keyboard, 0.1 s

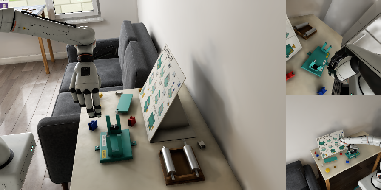R -232 601 1078, -1 100 -1, 5 -1 -100, 14, tips 22 50 176, 33 84 177, 9 85 177, -14 60 80, -31 59 72. Base. Camera 730, -3 45 89, 100 8 0

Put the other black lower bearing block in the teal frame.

> d11 r5 s19 x14
